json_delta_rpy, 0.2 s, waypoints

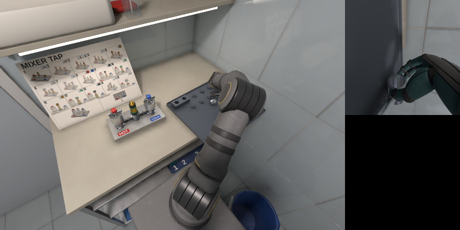R 229 -471 37, -69 -8 -72, 6 -100 5, 30, tips 13 16 105, 19 59 105, 4 59 105. Base. Head -34 50. Camera 3 114 592, 53 -36 -77, -56 -83 0

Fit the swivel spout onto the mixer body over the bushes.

{"arm": {"position": {"x": 11.5, "y": 20.9, "z": 25.7}, "rotation": {"roll": 5.3, "pitch": -3.4, "yaw": 5.1}, "grip": 0.18, "thumb": {"thumb_x": 2.4, "thumb_y": 32.2, "thumb_z": -11.5}, "index": {"index_x": -1.6, "index_y": -16.4, "index_z": -4.9}, "middle": {"middle_x": -0.1, "middle_y": -16.6, "middle_z": -6.8}}, "base": {"forward": 0.0, "left": 0.1, "turn_left": 0.0}, "head": {"pan": -0.1, "tilt": 0.0}}
